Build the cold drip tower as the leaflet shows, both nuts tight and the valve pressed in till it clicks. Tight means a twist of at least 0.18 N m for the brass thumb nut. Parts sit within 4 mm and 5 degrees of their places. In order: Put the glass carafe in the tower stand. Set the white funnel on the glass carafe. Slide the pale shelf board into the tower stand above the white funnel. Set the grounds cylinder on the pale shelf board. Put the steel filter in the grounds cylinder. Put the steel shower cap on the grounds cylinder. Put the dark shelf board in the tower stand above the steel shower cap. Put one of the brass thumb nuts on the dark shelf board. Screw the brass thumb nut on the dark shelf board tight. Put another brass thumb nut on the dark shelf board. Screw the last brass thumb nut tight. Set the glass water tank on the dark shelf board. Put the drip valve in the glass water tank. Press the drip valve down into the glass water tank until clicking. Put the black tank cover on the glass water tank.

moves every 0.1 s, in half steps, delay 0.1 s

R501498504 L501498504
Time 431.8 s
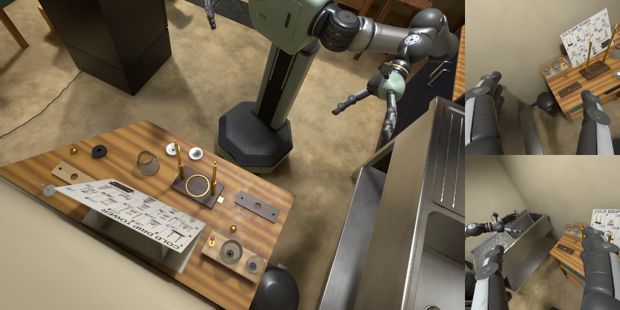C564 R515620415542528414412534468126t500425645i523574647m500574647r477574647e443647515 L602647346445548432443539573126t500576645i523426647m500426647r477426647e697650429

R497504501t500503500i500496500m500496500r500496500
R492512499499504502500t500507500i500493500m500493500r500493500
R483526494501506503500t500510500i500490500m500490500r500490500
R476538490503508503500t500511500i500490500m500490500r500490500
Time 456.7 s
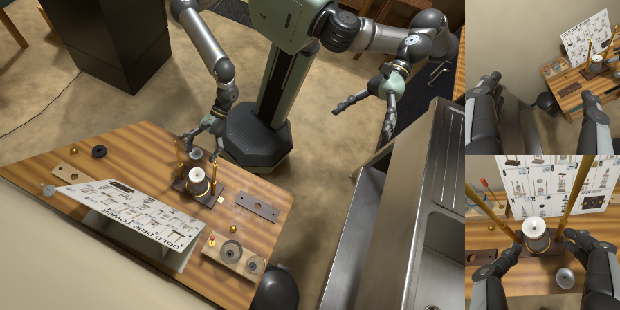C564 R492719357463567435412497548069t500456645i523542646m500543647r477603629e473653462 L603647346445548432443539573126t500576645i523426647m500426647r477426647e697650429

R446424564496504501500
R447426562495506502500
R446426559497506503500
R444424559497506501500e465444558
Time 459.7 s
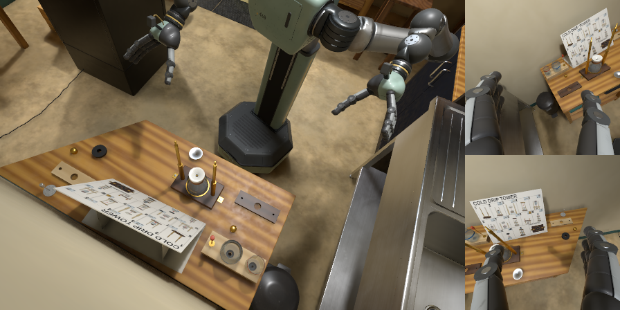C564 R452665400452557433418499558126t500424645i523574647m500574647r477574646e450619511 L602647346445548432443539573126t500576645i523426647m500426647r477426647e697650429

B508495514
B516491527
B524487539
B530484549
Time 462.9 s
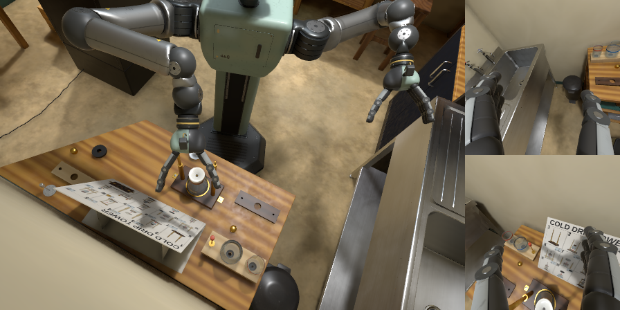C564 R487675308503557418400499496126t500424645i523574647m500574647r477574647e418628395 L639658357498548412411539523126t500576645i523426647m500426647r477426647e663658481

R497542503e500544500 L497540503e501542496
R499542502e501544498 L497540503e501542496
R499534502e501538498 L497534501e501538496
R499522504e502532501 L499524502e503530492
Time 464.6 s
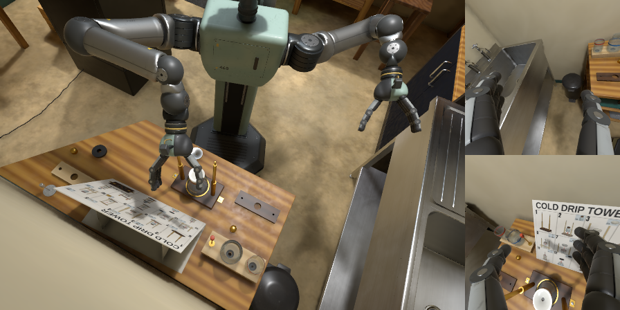C564 R476687313502565424402515509103t500438645i523558647m500558647r477559647e411640403 L639669357498548412411539523126t500576645i523426647m500426647r477426647e664671480

R432518532517524476500t500507500i500489500m500489500r500489500e463500546
R432522532517524476500t500507500i500489500m500489500r500489500e464508543
R432526532517526476500t500508499i500489500m500489500r500489500
R430530531518526479500t500509500i500488500m500488500r500488500
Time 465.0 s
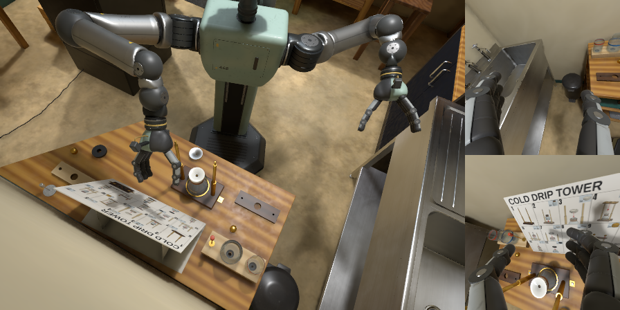C564 R462692320502573432409530529083t500445646i523546647m500546647r477546647e402642412 L639669357498548412411539523126t500576645i523426647m500426647r477426647e664671480

R433532530517526481500t500510500i500488500m500488500r500488500
R433534530517528481500t500510500i500488500m500488500r500488500 L499498502
R431536529517528481500t500510500i500488500m500488500r500488500e477516535
R431536529517528482500t500509500i500489500m500493500r500493500e481506538
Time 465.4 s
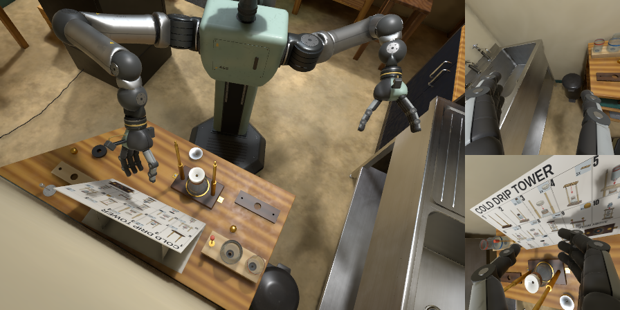C564 R449698325502580440421538549063t500453645i523534647m500534647r477534647e395648420 L639669357498548412411539523126t500576645i523426647m500426647r477426647e664671480

R433538530517530482500t500510500i500494500m500494500r500494500e482510534
R433538530517530482500t500511500i500496500m500496500r500496500e483512530
R433538530516530484500t500512500e486508529
R431538529515530486500t500506500m500499500e487514525
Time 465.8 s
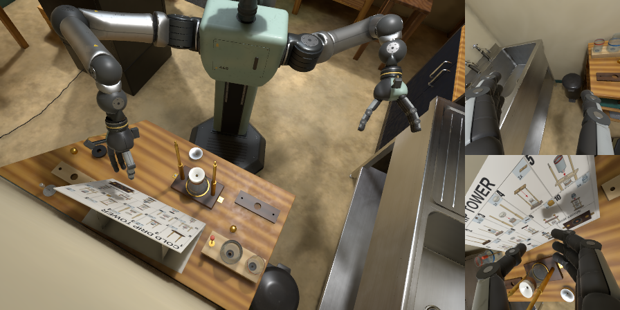C564 R434707332502587450440541569043t500464645i523523647m500524647r477524647e391650428 L639669357498548412411539523126t500576645i523426647m500426647r477426647e664671480

R433540530517532487500t500504498i500498499m500497499r500497499e489516519
R431540529517532487500t500502500i500500499m500499500r500499500e492510516
R431540527517532489500t500505500e495502513
R432540525516532491500t500504500i500499500m500499500r500499500
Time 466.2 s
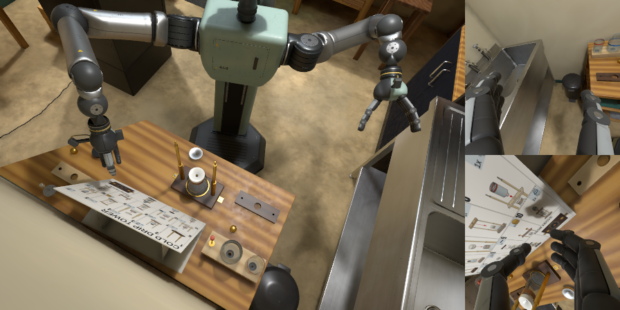C564 R417717339501593463466536587031t500472645i523521646m500521646r477521646e389653433 L639669357498548412411539523126t500576645i523426647m500426647r477426647e664671480

R432540525516532491500t500508498i500497500m500496499r500497499
R435542524516532491500t500502500i500501501m500501500r500501500
R433544521515534493500
R432544519515534494500
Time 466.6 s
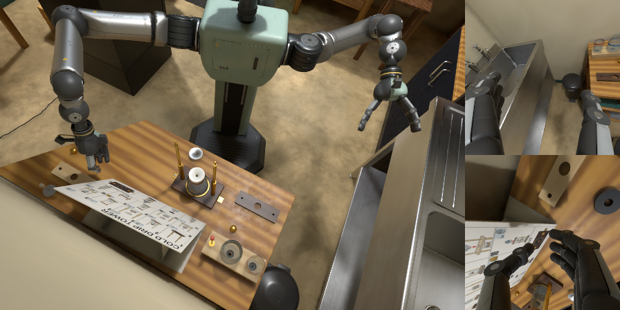C564 R402727344501597474491526596024t500478644i523520646m500519646r477520646e387655434 L639669357498548412411539523126t500576645i523426647m500426647r477426647e664671480

R433544517516534495500i500501500m500501500r500501500
R435546516516534495500
R433548515516534497500
R437544512513532498500e511502468
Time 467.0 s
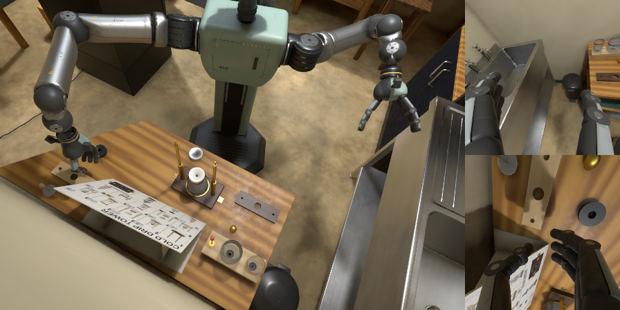C564 R387737348501599486518513597028t500476645i523522647m500521647r477521647e388658430 L639669357498548412411539523126t500576645i523426647m500426647r477426647e664671480

R444540510513530500500
R453532507511524499500
R461528508509520499500
R470522507506516500500
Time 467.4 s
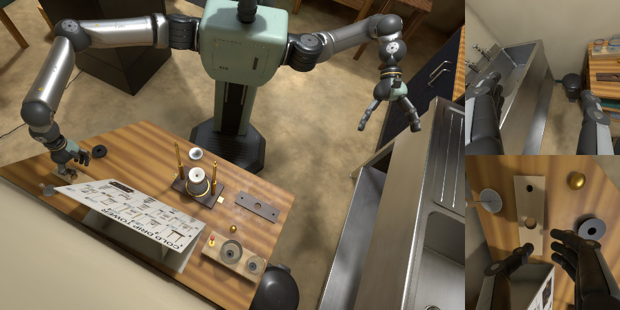C564 R374746351500600496539503592027t500476645i523522647m500521646r477521647e391659423 L639669357498548412411539523126t500576645i523426647m500426647r477426647e664671480

R482514504504510501500
R490506503501506503500
R495500502
R499500502500500500500
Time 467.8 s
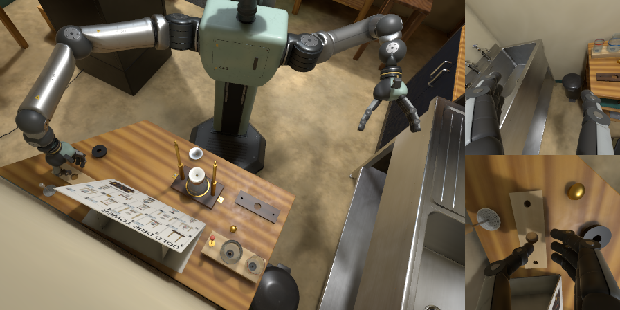C564 R370750352500600500547500588027t500476645i523522647m500521646r477521647e392661419 L639669357498548412411539523126t500576645i523426647m500426647r477426647e664671480

hold
hold
hold
hold
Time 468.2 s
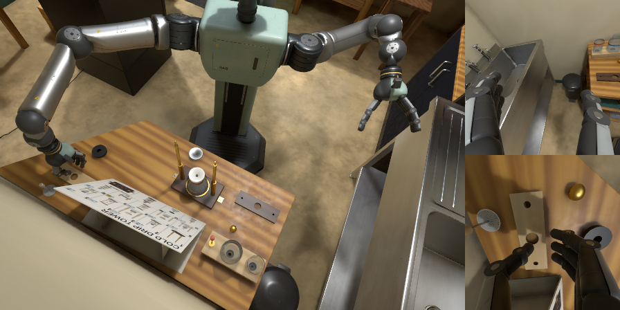C564 R369750352500600500547500588027t500476645i523522647m500521646r477521647e392661419 L639669357498548412411539523126t500576645i523426647m500426647r477426647e664672480

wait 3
R502506501
R503514499
R503526499
R502534501
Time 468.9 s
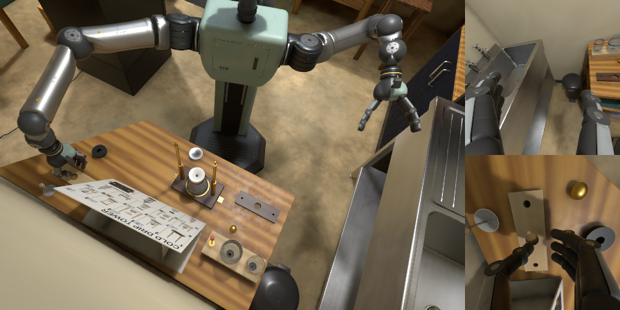C564 R370753351500600500547500588027t500476645i523522647m500521646r477521647e392662419 L639669357498548412411539523126t500576645i523426647m500426647r477426647e664671480

R501532503
R499524502
R499516502
R502510501
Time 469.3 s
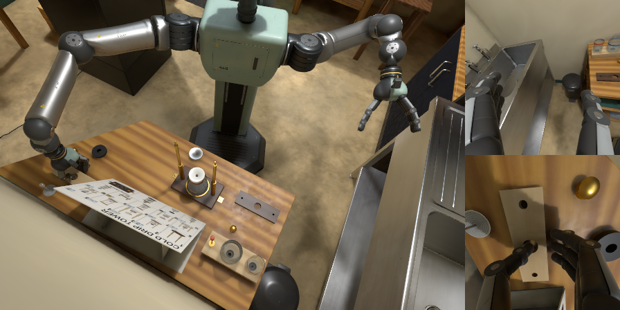C564 R370759351500600500547500588027t500476645i523522647m500521646r477521647e392665418 L639669357498548412411539523126t500576645i523426647m500426647r477426647e664671480

hold
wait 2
Rt500504500i500496500m500497500r500497500
Rt500505500i500495500m500495500r500495500
Rt500505500i500495500
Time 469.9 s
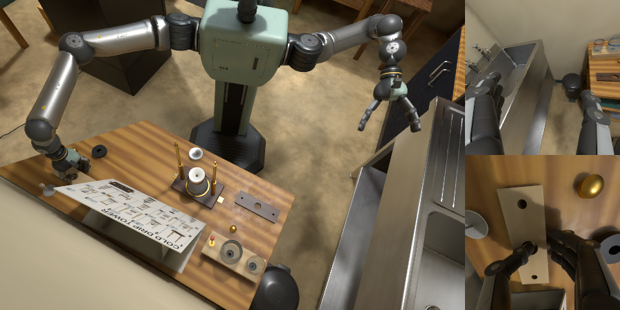C564 R370760351500600500547500588025t500478645i523520647m500520646r477520647e392665418 L639669357498548412411539523126t500576645i523426647m500426647r477426647e664671480

Rt500505500i500495500m500495500r500495500
Rt500505500i500495500m500495500r500495500
Rt500505500i500495500m500495500r500495500
Rt500505500i500495500m500495500r500495500
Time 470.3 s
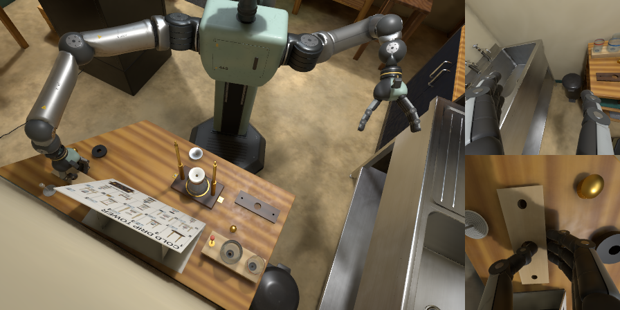C564 R370760351500600500547500588014t500483645i523514647m500515647r477515647e392665418 L639669357498548412411539523126t500576645i523426647m500426647r477426647e664671480

Rt500504498i500498499m500498499r500498499
Rt500512495i500494498m500495498r500495498
R499488502t500519491i500491496m500491496r500491496
R501476503t500520490i500489496m500490496r500490496
R507458509t500520490i500488495m500489495r500489495
R515444518
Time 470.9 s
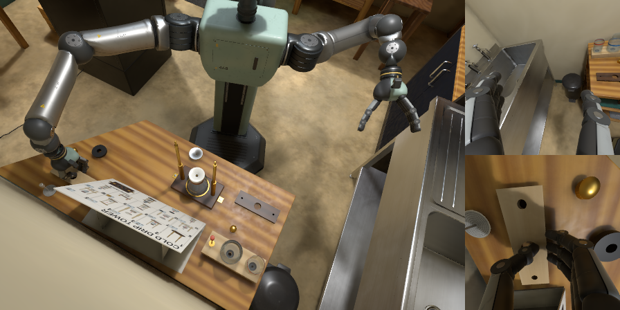C564 R370758351500600500547500588010t500486644i523513647m500513646r477513646e392665418 L639669357498548412411539523126t500576645i523426647m500426647r477426647e664671480

R529434531m500489496
R544430545r500489496e482474553
R556428551e487460557
R568432553e494450555
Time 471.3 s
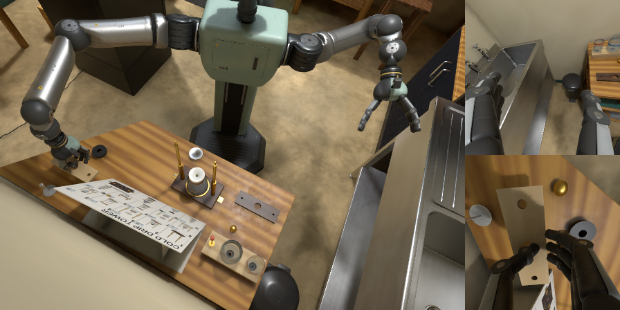C564 R376745357500600499547501588009t500486644i523513647m500513646r477513646e389660428 L639669357498548412411539523126t500576645i523426647m500426647r477426647e664671480

R579438548e501448547
R584442544e507446536
R590444540e510448525
R593446532e514452513
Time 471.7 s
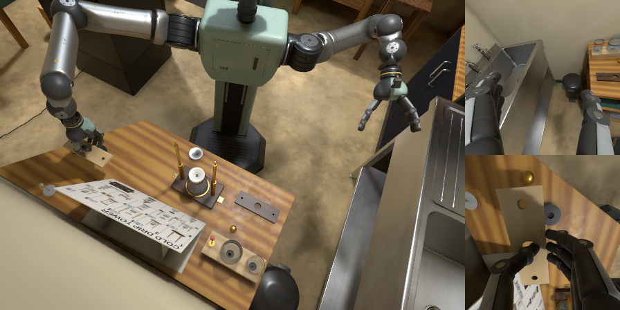C564 R393731367499600499547501588009t500486644i523513647m500513646r477513646e388649439 L639669357498548412411539523126t500576645i523426647m500426647r477426647e664671480

R597450525503500499500e516456501
R598452521e519458494
R599452519e520460490
R602452518e524458485
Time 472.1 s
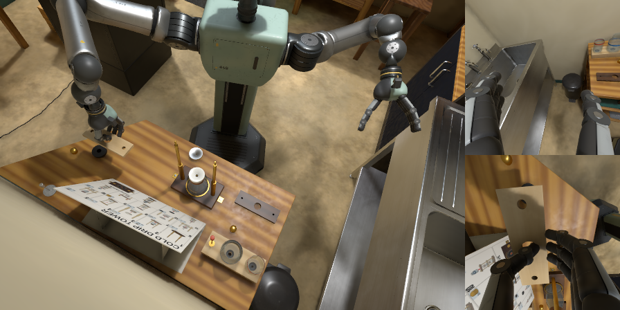C564 R410722372499600499547501588009t500486644i523513647m500513646r477513646e391639441 L639669357498548412411539523126t500576645i523426647m500426647r477426647e664671480

R600452516e528456480
R600452516e533454478
R601452514e538452477
R602450510
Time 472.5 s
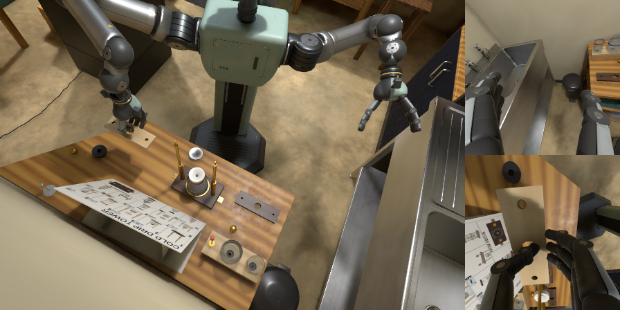C564 R435710376499600500547501588009t500486644i523513647m500513646r477513646e397630438 L639669357498548412411539523126t500576645i523426647m500426647r477426647e664671480

R602452506
R599452500
R601450490e562448462
R601450482e571448461
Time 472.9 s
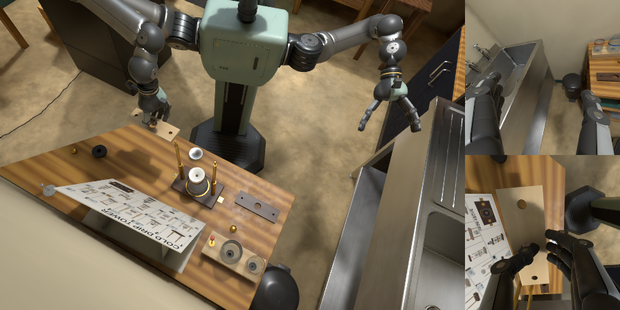C564 R456700377499600499547501588009t500486644i523513647m500513646r477513646e407620432 L639669357498548412411539523126t500576645i523426647m500426647r477426647e664671480

R598450473501500498500e576456457
R595452465e577462455
R588454460e580468458
R582456459e583470463
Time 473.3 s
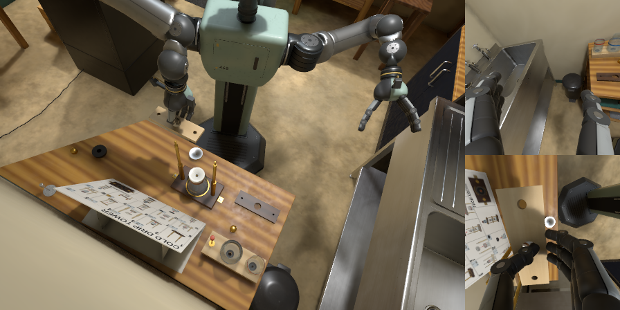C564 R478689371499600500548500588009t500486644i523513647m500513646r477513646e423609423 L639669357498548412411539523126t500576645i523426647m500426647r477426647e664671480

R573462460e583468480
R563466465e578470489
R547472474e561482489
R534478480e544490488
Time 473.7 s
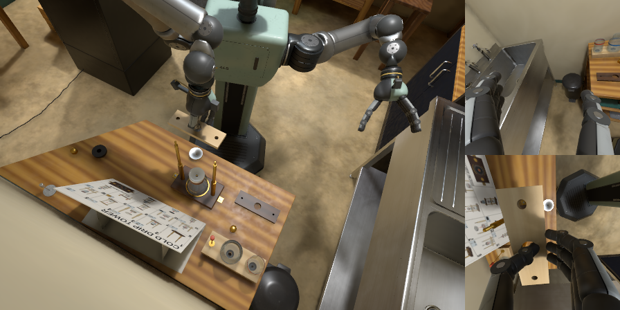C564 R494681361499600500548500588009t500486644i523513647m500513646r477513646e441602417 L639669357498548412411539523126t500576645i523426647m500426647r477426647e664671480

R522486486
R513490492
hold
hold
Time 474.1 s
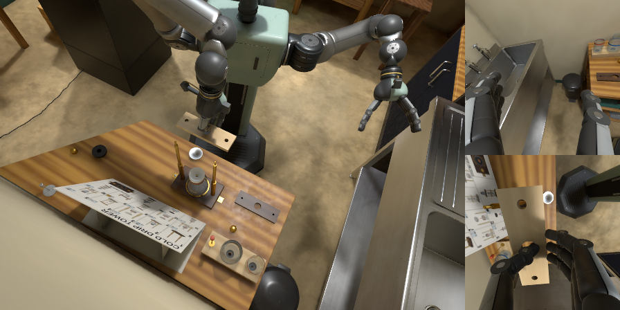C564 R500677358500600500548500588009t500486644i523513647m500513646r477513646e448601415 L639669357498548412411539523126t500576645i523426647m500426647r477426647e664671480

hold
hold
hold
R497500503
hold
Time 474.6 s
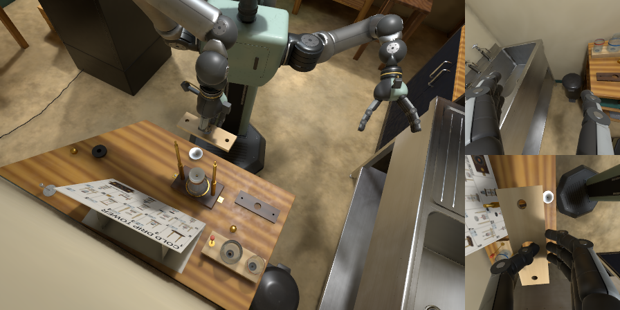C564 R500677357500600500547500588009t500486644i523513647m500513646r477513646e448601415 L639669357498548412411539523126t500576645i523426647m500426647r477426647e664671480

hold
hold
R492498493
R487498483
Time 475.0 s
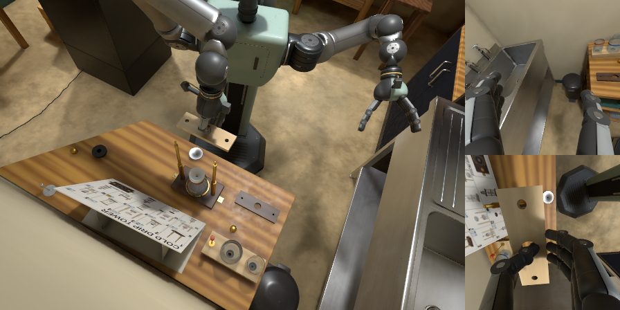C564 R500677357500600500547500588009t500486644i523513647m500513646r477513646e448601415 L639669357498548412411539523126t500576645i523426647m500426647r477426647e664671480

R481500470503502499500
R476500460
R473500457
R475502462500500500500
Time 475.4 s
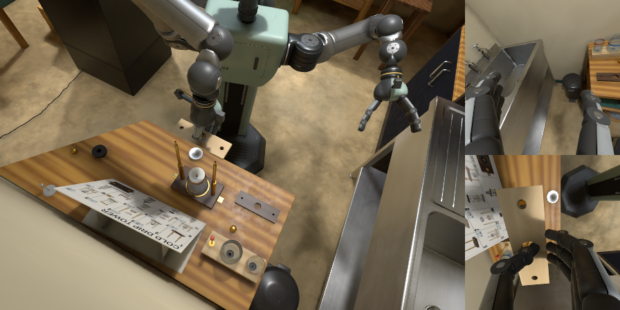C564 R496678350500600501548499588009t500486644i523513647m500513646r477513646e450602413 L639669357498548412411539523126t500576645i523426647m500426647r477426647e664671480

R479504469503500499500
R485506476
R490508486
R493510495
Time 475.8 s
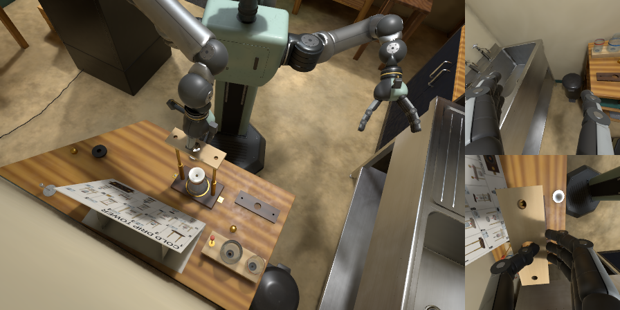C564 R492679343501600503548497588009t500486644i523513647m500513646r477513646e453603409 L639669357498548412411539523126t500576645i523426647m500426647r477426647e664671480

R496512501
R499512502
R499512502
R499514504
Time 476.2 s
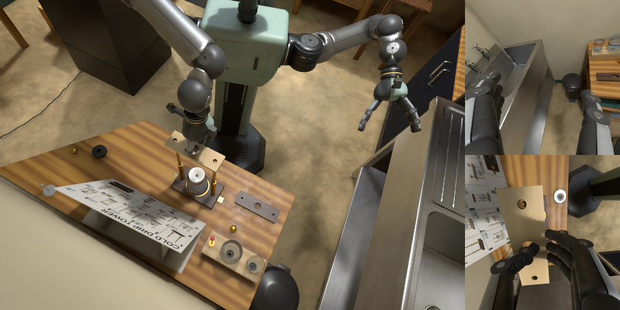C564 R492682342501600503548497588009t500486644i523513647m500513646r477513646e452605408 L639669357498548412411539523126t500576645i523426647m500426647r477426647e664671480

R497512503
R497508503t500519492i500488495
hold
R499500502
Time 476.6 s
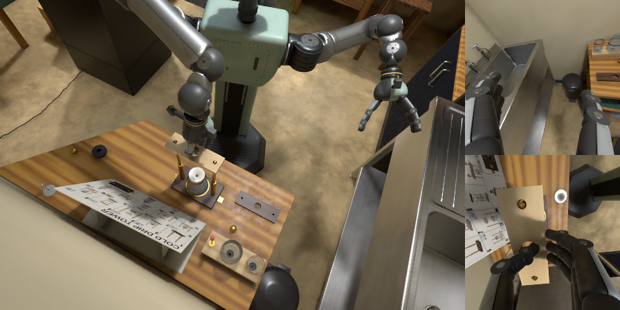C564 R491685342501600503548497588009t500486644i523513647m500513646r477513646e451606407 L639669357498548412411539523126t500576645i523426647m500426647r477426647e664671480

hold
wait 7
R499500504497500501500
R499502504
R499506504
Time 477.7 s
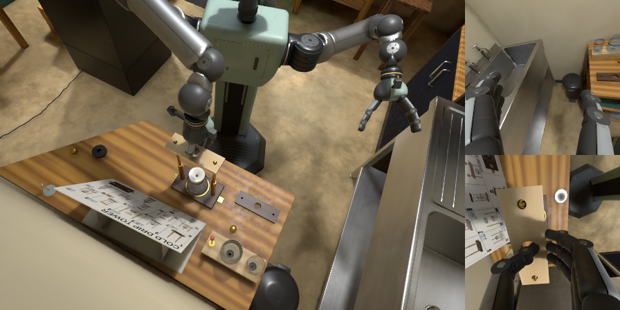C564 R492685342500600502548498588009t500486645i523513647m500513646r477513646e450606407 L639669357498548412411539523126t500576645i523426647m500426647r477426647e664671480

R499512504498500499500
R497514501
R497514501
R499520504
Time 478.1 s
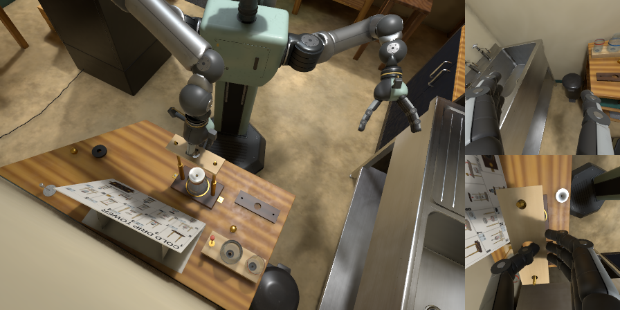C564 R492687342500600501548499588009t500486645i523513647m500513646r477513646e449607406 L639669357498548412411539523126t500576645i523426647m500426647r477426647e664671480

R499526504
R497536501e495512490
R497546501
R497560503
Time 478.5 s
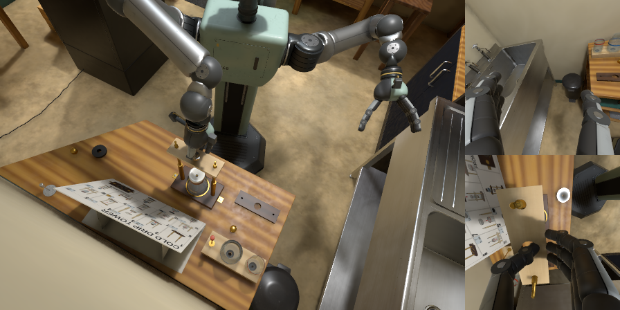C564 R492694342500600501548499588009t500486645i523513647m500513646r477513646e447609404 L639669357498548412411539523126t500576645i523426647m500426647r477426647e664671480

R497572501
R497574501
R497568503
R499556502
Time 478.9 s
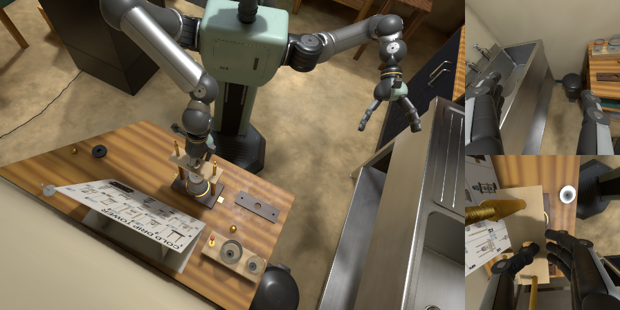C564 R491709342500600501548499588009t500486645i523513647m500513646r477513646e444616398 L639669357498548412411539523126t500576645i523426647m500426647r477426647e664672480

R499548502
R497538501e501514485
R497530503
R497518503
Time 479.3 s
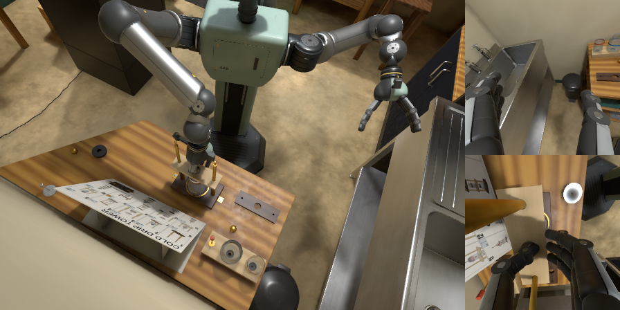C564 R492720342500600501548499588009t500486645i523513647m500513646r477513646e442621394 L639669357498548412411539523126t500576645i523426647m500426647r477426647e664671480

R499510502
R499504502
Rm500488495
hold
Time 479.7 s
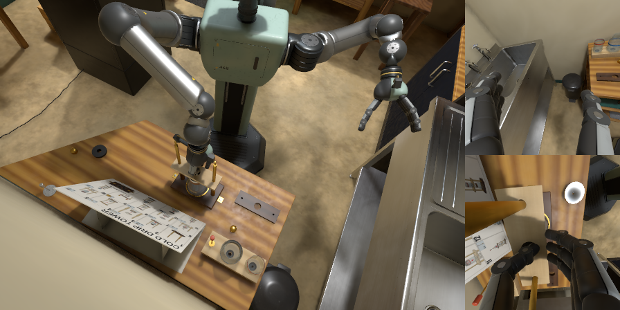C564 R491723343500600501548499588009t500486645i523513647m500513646r477513646e442622393 L639669357498548412411539523126t500576645i523426647m500426647r477426647e664671480

hold
R497504501500502500500t500509496i500494498m500494498r500494498
Rt500499500i500499500m500499500r500499500
Ri500501500m500501500r500501500
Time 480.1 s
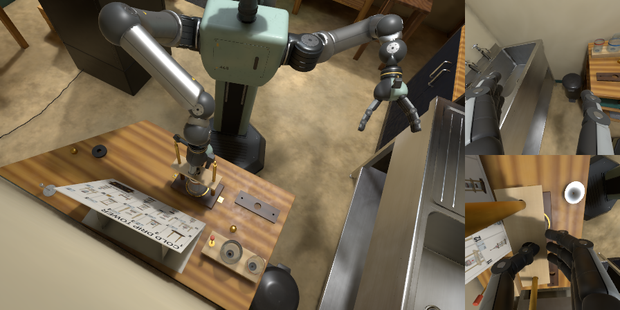C564 R491723343500600500549499587010t500486645i523513647m500514647r477514647e442622393 L639669357498548412411539523126t500576645i523426647m500426647r477426647e664671480

Rt500499500
R497498501t500499500i500501500m500501500
R497494501500498500500r500501500
R499494504t500495500i500505500m500505500r500504500
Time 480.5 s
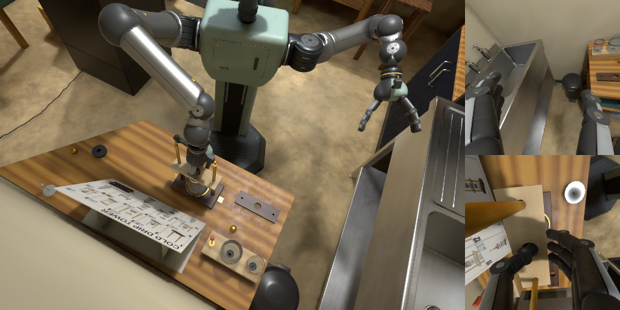C564 R491723342500600501549499587014t500484645i523515647m500515647r477515647e442622393 L639669357498548412411539523126t500576645i523426647m500426647r477426647e664671480

Rt500493500i500506500m500506500r500507500
Rt500495500m500505500r500504500
Rm500502500
hold
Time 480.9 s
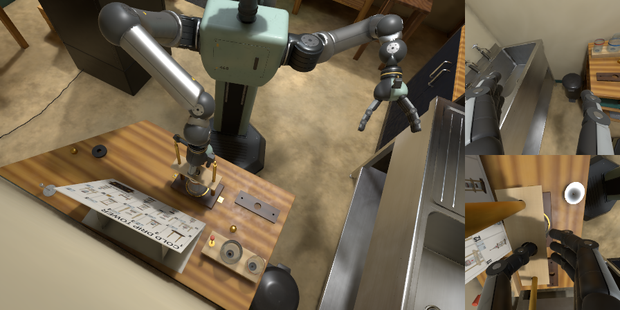C564 R491723343500600501548499588024t500479645i523520647m500520647r477521647e442622393 L639669357498548412411539523126t500576645i523426647m500426647r477426647e664671480

R500490506
R503480510
R506472515499496502500
R506466515496490505500
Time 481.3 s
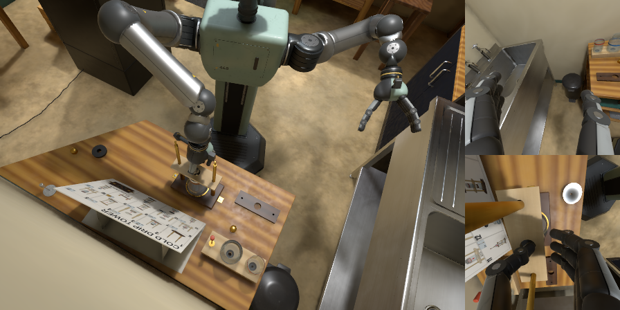C564 R492720344500600501548499588025t500478645i523521647m500521647r477521647e442621394 L639669357498548412411539523126t500576645i523426647m500426647r477426647e664671480

R505458510492484510500
R502454505491478514500
R502448494490472516500
R496444486492470518500e552460527
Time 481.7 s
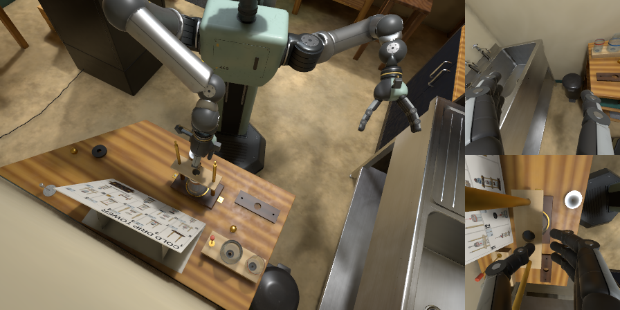C564 R493711345492600495535508593025t500478645i523521647m500521647r477521647e446614398 L639669357498548412411539523126t500576645i523426647m500426647r477426647e664671480

R494444475491470520500e559462527
R490446467491470520500e558470522
R485450463493470521500
R480454459495472521500
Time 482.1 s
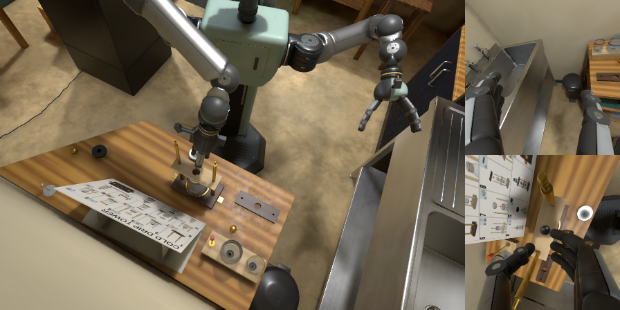C564 R492699338480597485511517598025t500478645i523521647m500521647r477521647e457607404 L639669357498548412411539523126t500576645i523426647m500426647r477426647e664671480

R475458457495472521500e539494503
R469462460495472521500e528498499
R461464465496472524500e523494506
R456464474496472524500
